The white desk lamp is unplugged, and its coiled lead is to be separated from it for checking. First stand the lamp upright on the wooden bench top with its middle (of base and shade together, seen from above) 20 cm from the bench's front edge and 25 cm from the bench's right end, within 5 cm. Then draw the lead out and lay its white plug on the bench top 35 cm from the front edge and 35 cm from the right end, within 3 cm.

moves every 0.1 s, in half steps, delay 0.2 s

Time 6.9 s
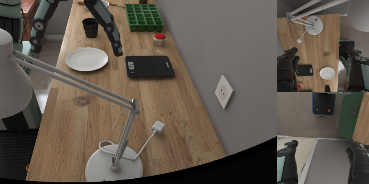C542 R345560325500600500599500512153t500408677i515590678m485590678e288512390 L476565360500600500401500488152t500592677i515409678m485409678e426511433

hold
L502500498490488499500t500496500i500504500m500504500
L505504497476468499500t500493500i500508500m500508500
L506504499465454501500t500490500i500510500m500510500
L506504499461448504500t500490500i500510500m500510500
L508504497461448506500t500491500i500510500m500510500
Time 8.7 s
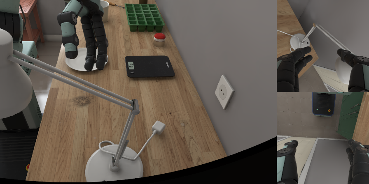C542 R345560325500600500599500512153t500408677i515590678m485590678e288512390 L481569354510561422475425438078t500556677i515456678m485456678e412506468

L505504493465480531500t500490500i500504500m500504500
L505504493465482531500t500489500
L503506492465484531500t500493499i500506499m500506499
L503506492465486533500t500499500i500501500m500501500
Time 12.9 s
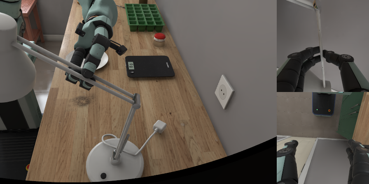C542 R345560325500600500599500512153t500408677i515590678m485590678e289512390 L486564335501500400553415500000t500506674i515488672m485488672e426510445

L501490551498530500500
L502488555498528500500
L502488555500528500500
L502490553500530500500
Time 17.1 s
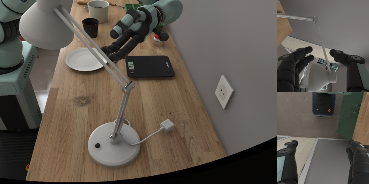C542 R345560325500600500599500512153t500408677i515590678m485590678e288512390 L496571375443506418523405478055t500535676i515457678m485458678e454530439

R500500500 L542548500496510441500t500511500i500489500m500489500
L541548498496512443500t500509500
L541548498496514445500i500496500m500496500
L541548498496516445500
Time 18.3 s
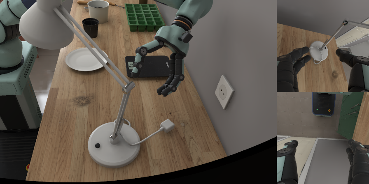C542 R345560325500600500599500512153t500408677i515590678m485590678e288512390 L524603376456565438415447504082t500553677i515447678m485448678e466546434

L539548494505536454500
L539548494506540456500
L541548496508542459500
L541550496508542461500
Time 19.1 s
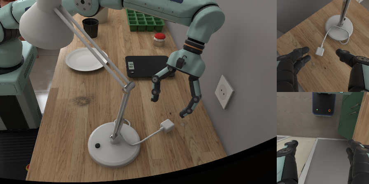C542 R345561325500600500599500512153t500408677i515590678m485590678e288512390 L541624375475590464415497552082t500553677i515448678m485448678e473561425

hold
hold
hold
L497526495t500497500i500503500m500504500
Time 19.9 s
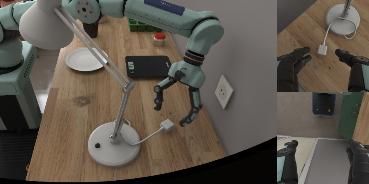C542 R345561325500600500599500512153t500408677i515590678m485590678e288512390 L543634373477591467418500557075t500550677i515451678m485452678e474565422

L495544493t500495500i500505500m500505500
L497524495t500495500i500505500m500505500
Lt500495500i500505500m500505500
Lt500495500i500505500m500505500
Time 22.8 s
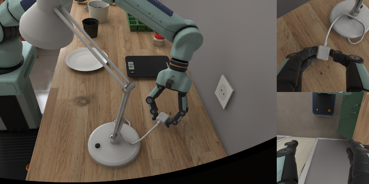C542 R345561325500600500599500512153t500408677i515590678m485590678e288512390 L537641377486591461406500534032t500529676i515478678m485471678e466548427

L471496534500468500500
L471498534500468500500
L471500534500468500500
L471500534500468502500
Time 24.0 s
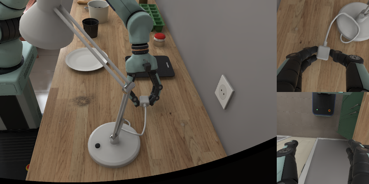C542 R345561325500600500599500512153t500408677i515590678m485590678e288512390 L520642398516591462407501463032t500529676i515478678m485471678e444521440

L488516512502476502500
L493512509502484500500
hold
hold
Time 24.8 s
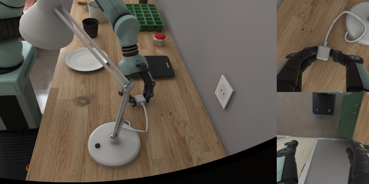C542 R345561325500600500599500512153t500408677i515590678m485590678e288512390 L517646402524591467419500442032t500529676i515478678m485471678e440518441

hold
Lt500501500i500499500m500499500
L500500500t500501500m500499500
Lt500503500i500497500m500497500
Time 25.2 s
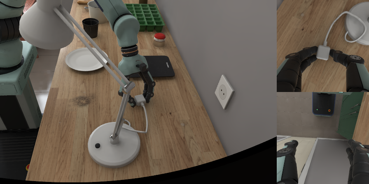C542 R345561325500600500599500512153t500408677i515590678m485590678e288512390 L517646402524591467419500442035t500531676i515476678m485470678e440518441

Lt500507500i500491500m500494500
Lt500510500i500486500m500490500
Lt500511500i500485500m500489500
Lt500511500i500486500m500488500
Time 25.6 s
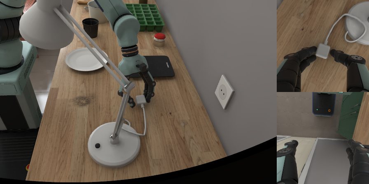C542 R345561325500600500599500512153t500408677i515590678m485590678e288512390 L517646402524591467419500442045t500536676i515470678m485466678e440518441

L500496500t500510500i500489500m500489500
L497476504t500506500m500493500
L493452507i500496500m500498500
L484426512
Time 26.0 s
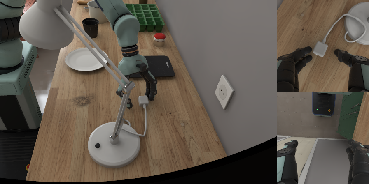C542 R345561325500600500599500512153t500408677i515590678m485590678e288512390 L517645402524591467419500442073t500549676i515454678m485452678e440518441

L473412518
L452414525
L429428530
L412444534
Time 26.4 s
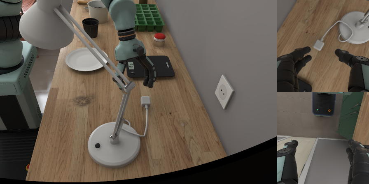C542 R345561325500600500599500512153t500408677i515590678m485590678e288512390 L513629405525591467419501442076t500550676i515452678m485451678e431512447

L406456535
L410464533500500502500
L423470527
L453484515
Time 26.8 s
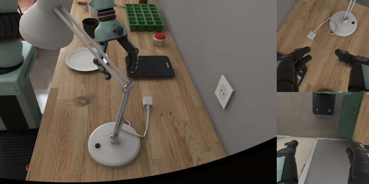C542 R345560325500600500599500512153t500408677i515590678m485590678e288512390 L495618412525591466419501442076t500550676i515452678m485451678e411505461

L483496506
hold
hold
hold
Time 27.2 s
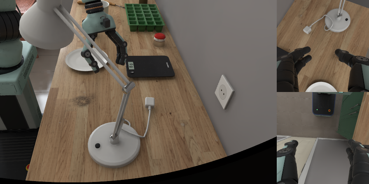C542 R345561325500600500599500512153t500408677i515590678m485590678e288512390 L486615414525591466419500442076t500550676i515452678m485451678e400504467

L503484490488494512500t500496500i500504500m500504500
L509468479474488525500t500493500i500507500m500507500
L514460476469486530500t500490500i500510500m500510500
L514460476469486532500t500495500i500505500m500505500
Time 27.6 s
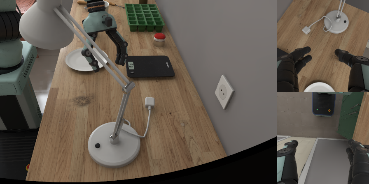C542 R345561325500600500599500512153t500408677i515590678m485590678e288512390 L487613413520590462421492439072t500548676i515454678m485453678e401504467

L512462473471486532500t500495500i500505500m500505500
L512462473471488534500t500499500i500501500m500501500
L512462473473488534500t500495499i500504499m500504499
L514462476472488536500t500498500i500502500m500502500
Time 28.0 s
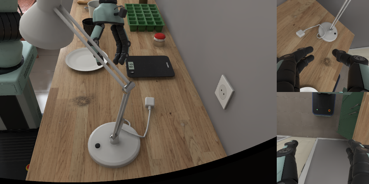C542 R345561325500600500599500512153t500408677i515590678m485590678e288512390 L489604407505583445433462437057t500540677i515461678m485460678e408505467

L512462475474490537500t500497500i500503500m500502500
L512462473476492539500t500493499i500506499m500505499
L512464473478492539500t500499500i500501500m500501500
L512464473478494541500t500502500i500498500
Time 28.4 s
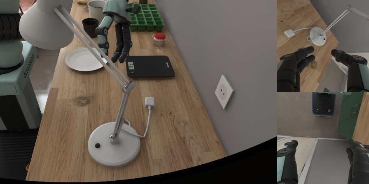C542 R345561325500600500599500512153t500408677i515590678m485590678e288512390 L491596401490570430451435442051t500537676i515464678m485463678e418507460

L512464473480496542500t500504501
L512466473480496542500
L512466473482496544500
L510466473483498544500
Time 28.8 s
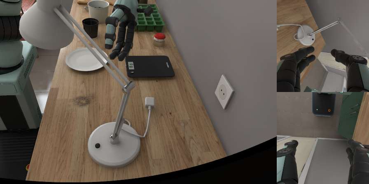C542 R345561325500600500599500512153t500408677i515590678m485590678e288512390 L494587396475554420476416451051t500537676i515464678m485464678e429511450

L510466471483502544500
L508466471483504544500
L507468469485504544500
L505470468487506545500
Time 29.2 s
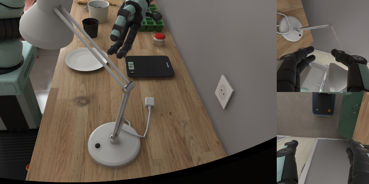C542 R345561325500600500599500512153t500408677i515590678m485590678e288512390 L496579390462534414504408462052t500538677i515463678m485464678e440518441

L499472465487508545500e540534500
L496476461489508545500e535528509
L486482458491508537500e523520505
L480490459494506527500e512512498
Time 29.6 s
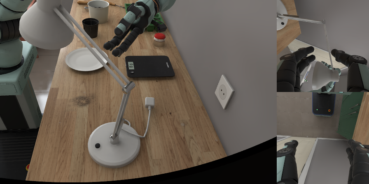C542 R345561325500600500599500512153t500408677i515590678m485590678e288512390 L496572382450512414532410469052t500538677i515463678m485464678e449526438

L484496471496504516500
L494498489
hold
hold
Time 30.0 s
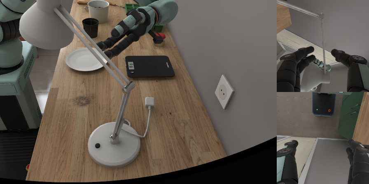C542 R345561324500600500599500512153t500408677i515590678m485590678e288512390 L493570375446500416545416471052t500538677i515463678m485464678e452528438

hold
L482500473e490490499
L467498449e481484491
L462498442
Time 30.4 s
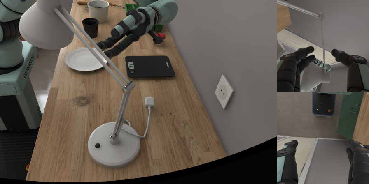C542 R345561325500600500599500512153t500408677i515590678m485590678e288512390 L493570375446500416545416471052t500538677i515463678m485464678e452528438

L468498455
L483500475500500498500
hold
L500500500
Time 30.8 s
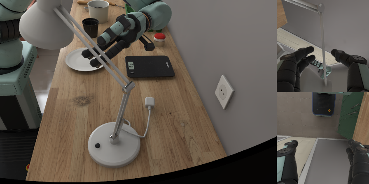C542 R345561325500600500599500512153t500408677i515590678m485590678e288513390 L486569364446500416545415471052t500538677i515463678m485464678e448525436

hold
hold
hold
Lt500489500i500510500m500512500
Lt500474497i500519498m500521497
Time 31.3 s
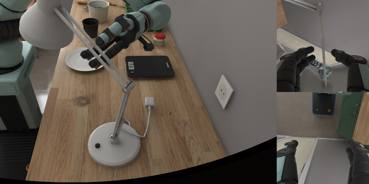C542 R345561325500600500599500512153t500408677i515590678m485590678e288513390 L486569364446500416544415471052t500538677i515463678m485464678e448525436

Lt500474497i500526492m500525492
Lt500474494i500525490m500525490
Lt500485496i500523490m500522490
Lt500479493i500519492m500519492
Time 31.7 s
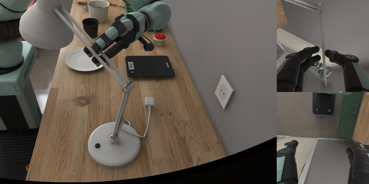C542 R345561325500600500599500512153t500408677i515590678m485590678e288513390 L486569364446500416544415471006t500514675i515485673m485486673e448525436

Lt500473489i500520490m500521489
Lt500472487i500520489m500520488
Lt500473487
Lt500474487m500521487
L498502500502502500500
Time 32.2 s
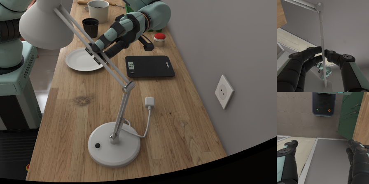C542 R345561325500600500599500512153t500408677i515590678m485590678e288512390 L486569364446500416545415472000t500511676i515491672m485491672e448525436

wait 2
L498496500
L498490500
L498478500
L498468500500500498500
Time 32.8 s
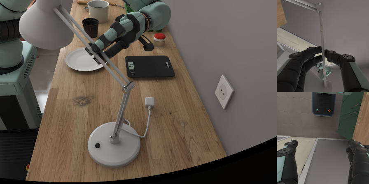C542 R345561325500600500599500512153t500408677i515590678m485590678e288513390 L486569364446500416545415471000t500511676i515491672m485491672e448525436

L498460500498498498500
L496460497498496500500
L495466495500494500500
L497478493
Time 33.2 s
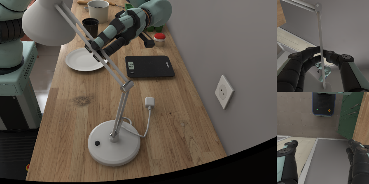C542 R345561324500600500599500512153t500408677i515590678m485590678e288513390 L486566364446500416545415471000t500506675i515488673m485488672e446524436

L497486493500496500500
L495492491500494500500
L495492491498494500500
L495492491500494500500
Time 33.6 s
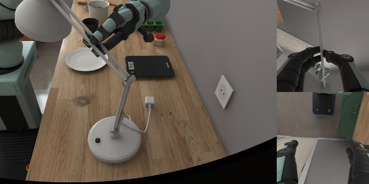C542 R345561324500600500599500512153t500408677i515590678m485590678e288513390 L486562362449501414546416472000t500506675i515488673m485488672e444521437

L495494493
L495496493500496498500
L495500493500494498500
L497500495500494500500
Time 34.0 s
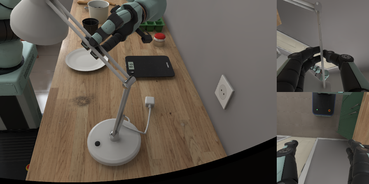C542 R345561324500600500599500512153t500408677i515590678m485590678e288513390 L486562360452500412547416474000t500506675i515488673m485488672e442520437

L496502497500496500500
L496502497500496500500
L496502499
L498498502
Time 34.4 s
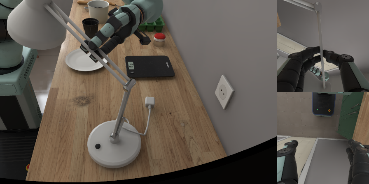C542 R345561324500600500599500512153t500408677i515590678m485590678e288513390 L485564359456501410548416476000t500506675i515488673m485488672e441519437

L498496502
hold
hold
hold
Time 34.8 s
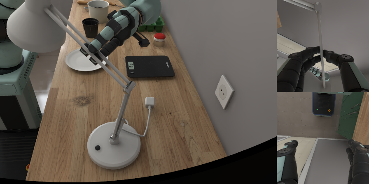C542 R345561324500600500599500512153t500408677i515590678m485590678e288513390 L485566358457500410548416476000t500506675i515488673m485488672e441519437

hold
hold
L495490503
hold
hold
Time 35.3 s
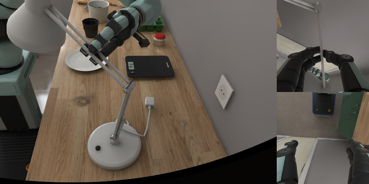C542 R345561324500600500599500512153t500408677i515590678m485590678e288513390 L485566358457500410548416476000t500506675i515488673m485488672e441519437

hold
hold
L500492500500498500500
L502496500500496500500
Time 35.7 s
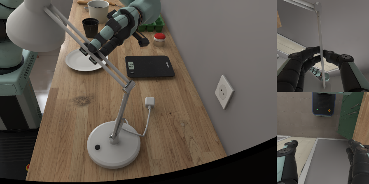C542 R345561324500600500599500512153t500408677i515590678m485590678e288513390 L485565358457501410548416476000t500506675i515488673m485488672e440519438

L502500500500496500500
L500506500500496498500
L500508502
L498506502
